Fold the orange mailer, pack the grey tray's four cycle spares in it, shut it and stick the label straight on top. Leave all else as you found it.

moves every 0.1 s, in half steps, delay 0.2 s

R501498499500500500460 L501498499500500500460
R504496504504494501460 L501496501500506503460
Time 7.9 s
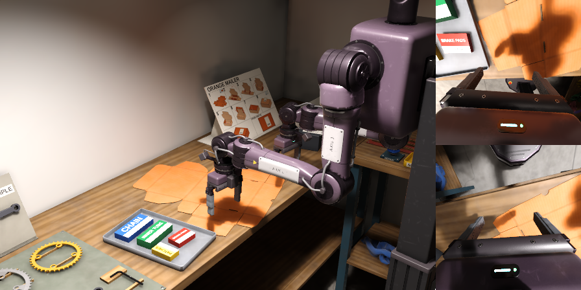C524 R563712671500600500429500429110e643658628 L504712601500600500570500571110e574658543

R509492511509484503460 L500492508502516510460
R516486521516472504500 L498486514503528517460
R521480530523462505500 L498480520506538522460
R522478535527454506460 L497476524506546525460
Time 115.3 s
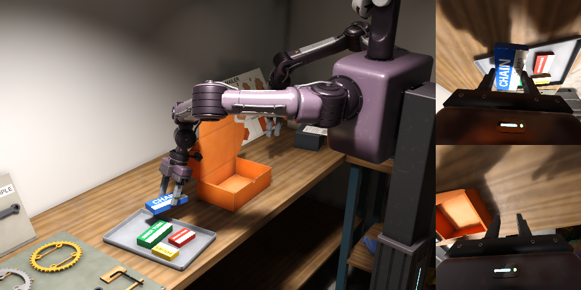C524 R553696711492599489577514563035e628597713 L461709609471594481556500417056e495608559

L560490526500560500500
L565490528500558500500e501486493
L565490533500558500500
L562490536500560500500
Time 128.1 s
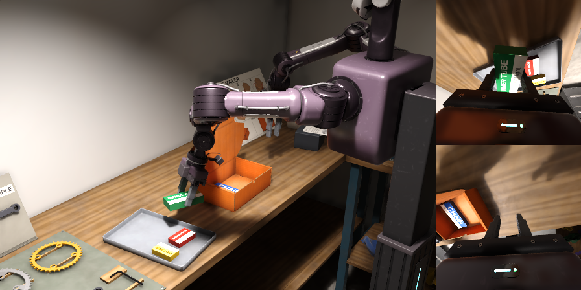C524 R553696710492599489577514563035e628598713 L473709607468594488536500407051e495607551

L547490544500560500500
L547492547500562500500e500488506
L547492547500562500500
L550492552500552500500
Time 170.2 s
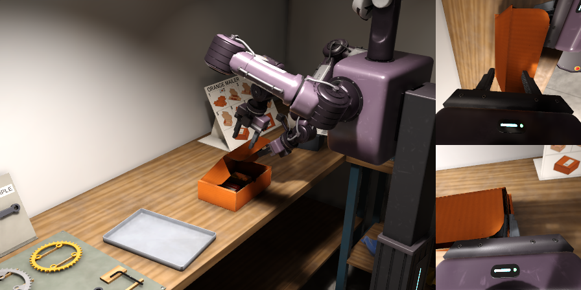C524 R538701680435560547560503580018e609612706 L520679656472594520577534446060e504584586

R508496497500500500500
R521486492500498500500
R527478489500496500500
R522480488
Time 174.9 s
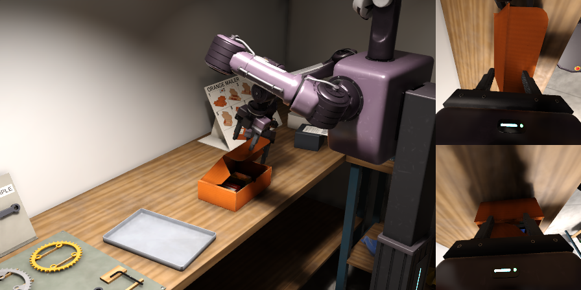C524 R534714689478592469583500443064e618622710 L521682656472594519577534447061e504586588

L507536510
L500536511
L495536511
L493538510
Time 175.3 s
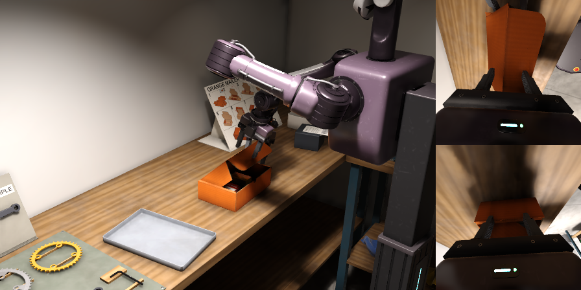C524 R534714689478593469582500443064e618622710 L523690656472594518578533446061e504590592

L493538507
L495536506e503520514
L500534503e502516510
L501532501e500516508
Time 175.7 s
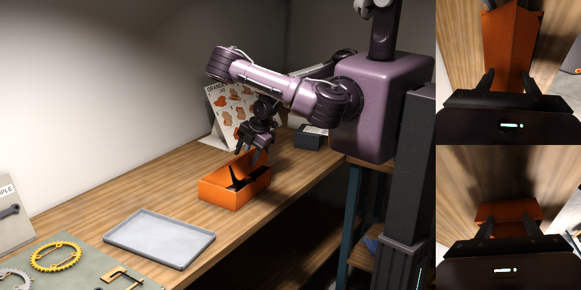C524 R534714689478592469582500443064e618622710 L522698657472594518578533447061e504595594

L501528501
L503524500
L504520498
L515512490
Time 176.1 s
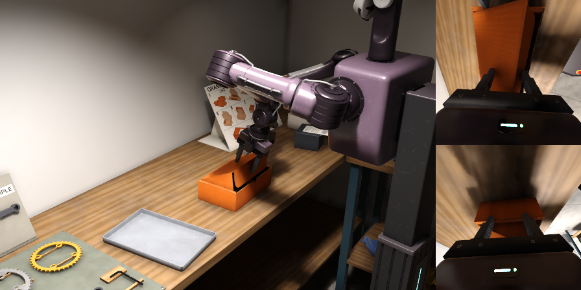C524 R534714689478592469582500443064e618622710 L523704657472594518578533447061e504598596

L529508481
L535512478
L530516479
L521522484
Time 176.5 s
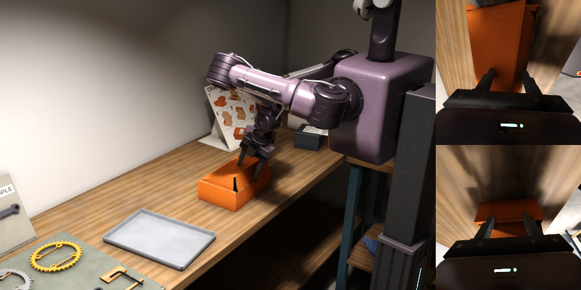C524 R534714689478592468583500444064e619622710 L527707655471594519578535447061e505600598

L514526488
L510528493
L506526497
L503524497e503514508
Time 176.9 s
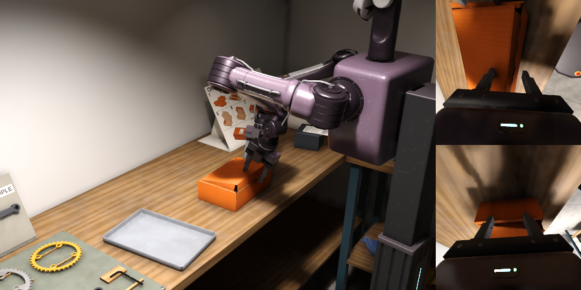C524 R534714689478592468583500444064e619622710 L531711652471594519578535447061e505604600

L501520499e503506506
L501512499
hold
L500502497
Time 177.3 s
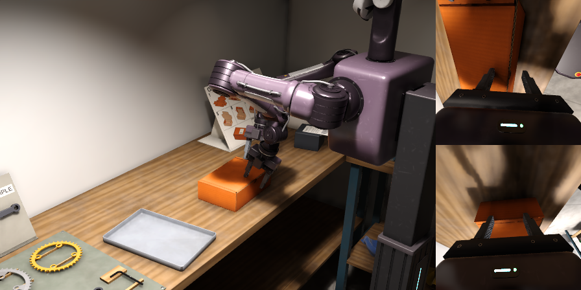C524 R534714689478592469583500444064e619622710 L531716652472594519578534447061e506605601

hold
R504510498501500499490 L500498497500500500460
R506498503 L499478499500500500460
R512482508 L493458499499500499460
R519458515503500500500 L480456498497500494500
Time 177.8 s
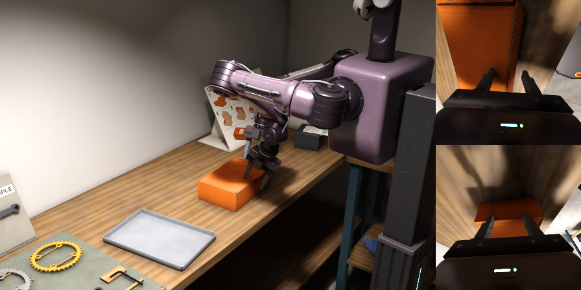C524 R534713689479592469583500444065e619622710 L531715652472594519578534447060e505604600

R530444523504500504500 L467466497493500490500
R556456537506498511500e576472525 L455474496493500487460
R579474550509496517500 L446478496491500486468
R589482554512496519500 L443482499491500486500
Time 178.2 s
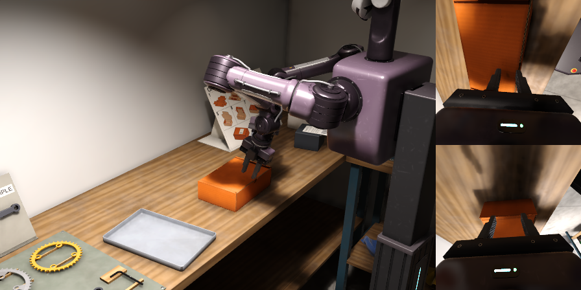C524 R541704695475593472583505444054e630616715 L523707651478596515580527446018e502599592

R589482554512496522500 L445482500491500486500
R589484557512496522500 L443480499490500488500
R589484554512496519500 L443480496490500488500e500490492
R589482554512496519500 L442482495491500486500e503490500
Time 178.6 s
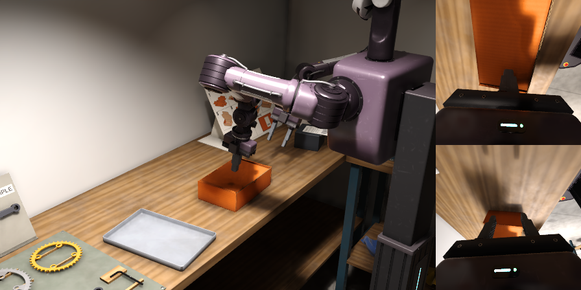C524 R561700708461590479582524448054e660615716 L511703652489599508582514444000e499597584

R588482553513496521500 L445482495491500486500
R588484555513496521500 L457486496493500490500
R588486555512496519500 L470490497496500493500
R587488557511496521500 L486494498
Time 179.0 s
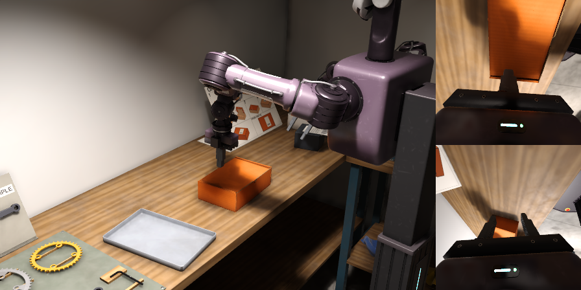C524 R581697721447584487578542454054e686614708 L499699651499600501582502443000e500595584

R584492560512496522500
R581496563513496521500 L500500497
R577500567513498521500
R574504570513498521500
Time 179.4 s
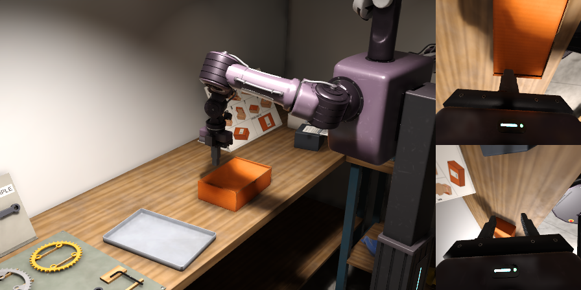C524 R600695734435575492571558461054e701613696 L497698651500600500582500443000e500595584

R574508570512496519500
R576508571512496519500
R573508571513496521500
R567512569513498521500
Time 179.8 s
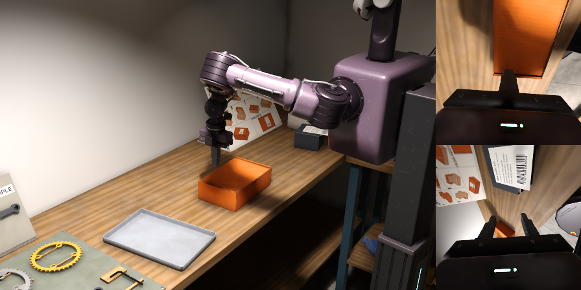C524 R617697751424564497562572469054e705613692 L497699651500600500582500443000e500595584

R558516560512498519500
R528526537
R498534514503500503500
R489522500
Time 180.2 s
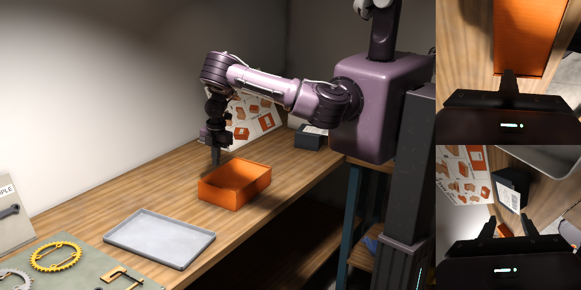C524 R629701764416554500553582476054e700615697 L497699651500600500582500443000e500595584

hold
hold
R501498496500500500500
hold
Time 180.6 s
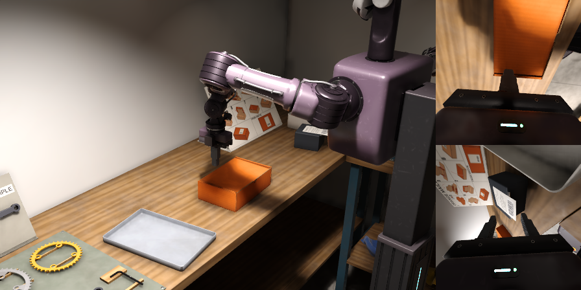C524 R627704765416554500552582477054e698616699 L497699651500600500582500443000e500595584

hold
R491502497
R481506496
R470514494500502500500
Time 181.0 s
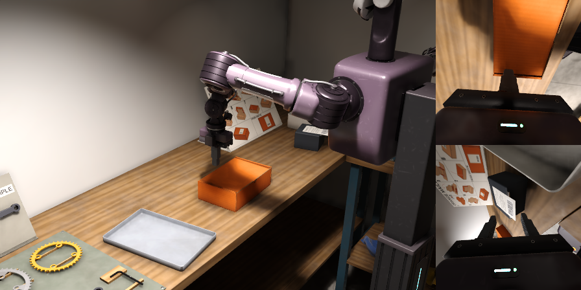C524 R627705765416554500552582476054e697616699 L497699651500600500582500443000e500595584

R464520494
R467518494
R474512498
R486506498
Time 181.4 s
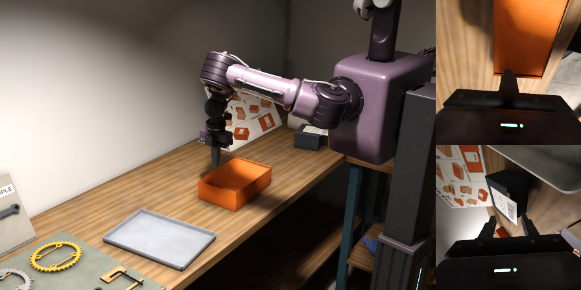C524 R620709764416554501552582476054e694618702 L497699651500600500582500443000e500595584

hold
hold
hold
hold
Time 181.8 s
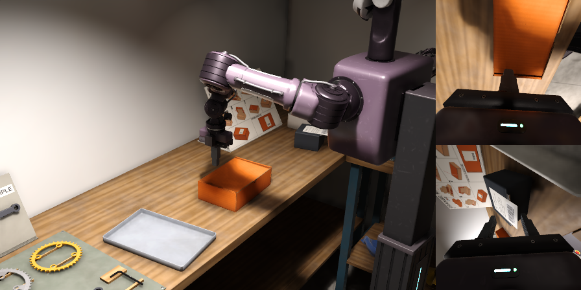C524 R618710764416554501552582476054e693619703 L497699651500600500582500443000e500595584

hold
R498496496
hold
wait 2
R500496497500500500460
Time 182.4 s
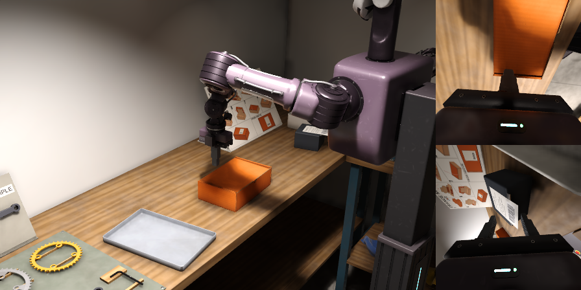C524 R618710764416554501552582476054e693619703 L497699651500600500582500443000e500595584

R500496497500500500460
R500496497500500500460
hold
R500498497500500500460
R500498497500500500468
hold
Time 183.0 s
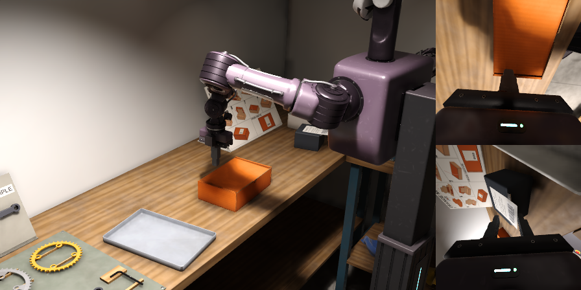C524 R618710764416554501552582476025e693619703 L497699651500600500582500443000e500595584

hold
hold
hold
R501492496
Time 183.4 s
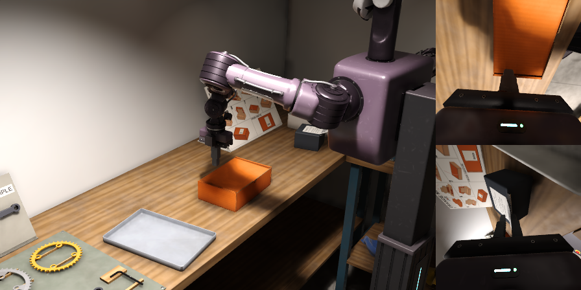C524 R618710764416554501552582476001e693619703 L497699651500600500582500443000e500595584

R501478496
R501458496
R501442496
R498432496
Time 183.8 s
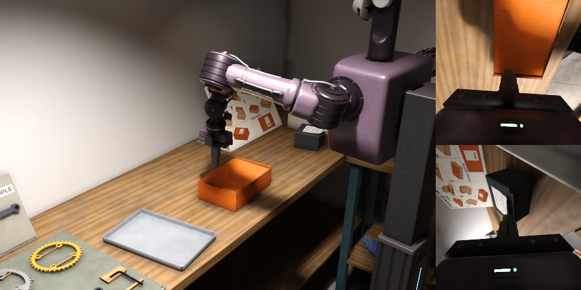C524 R618707764416554500552582476000e695617701 L497699651500600500583500443000e500595584

R495436490
R481448479
R464464463500502500500
R449480444
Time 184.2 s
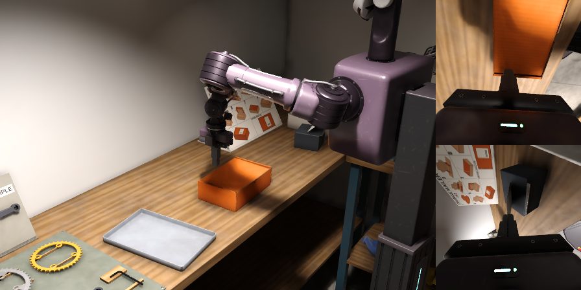C524 R617693763416554501552582476000e701614696 L497699651500600500583500443000e500595584

R439490431501502501500
R433496426501504501500
R431500424500504500500
R431500424500504500500
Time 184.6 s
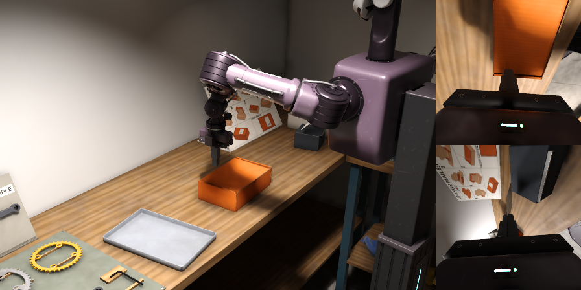C524 R605690751416554503551582475000e704613693 L497699651500600500582500443000e500595584

R430500426500504500500
R430500426500504500500
R431500424500504500500
R431500424
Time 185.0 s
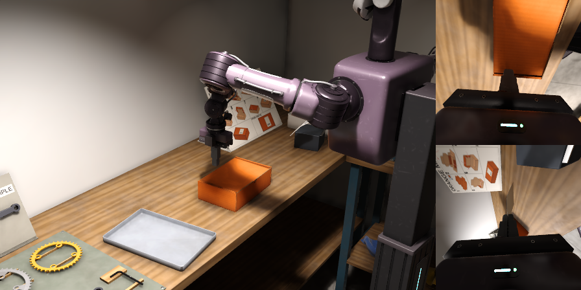C524 R589691734416554505551582473000e703613695 L497699651500600500582500443000e500595584

R431500424500502500500
R431500424500504500500
R431498424500504500500e446514543
R431500424500504500500
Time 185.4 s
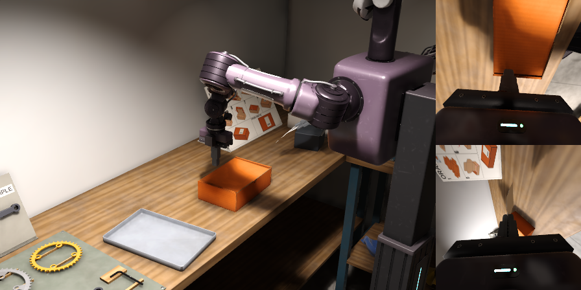C524 R573691718416554507550582472000e696616701 L497699651500600500582500443000e500595584

R430498426
R433500423500504500500
R433498426
R433500423500504500500
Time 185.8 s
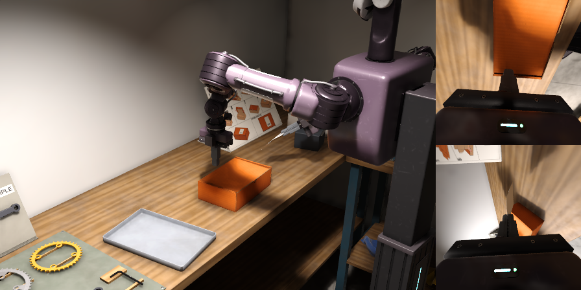C524 R558691702416554510549582470000e681620710 L497699651500600500582500443000e500595584

R431500424e399526526
R433500426501504501500e397526519
R433500426e391530508
R433502426500504500500
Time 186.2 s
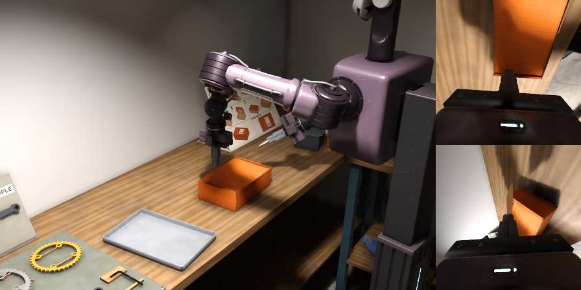C524 R542691685417554512548582469000e660626715 L497699651500600500582500443000e500595584

R433498426
R441498434500502500500
R457500449500502500500e430518484
R475500471500502500500
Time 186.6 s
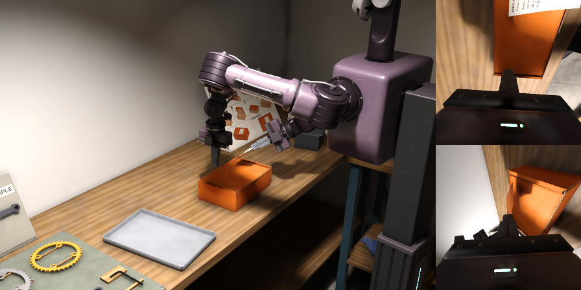C524 R527692669417554514548582468000e638634713 L497699651500600500582500443000e500595584

R493498490
R503498497
hold
hold
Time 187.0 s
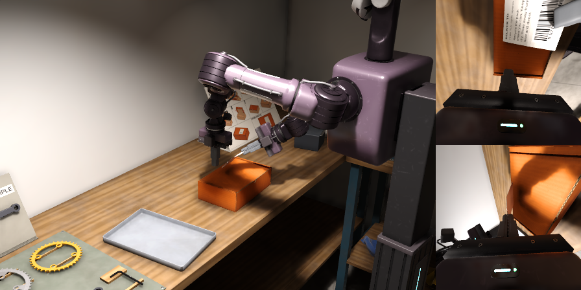C524 R521692664417554516547582467000e632635712 L497699651500600500582500443000e500595584

hold
hold
R504502501
hold
hold
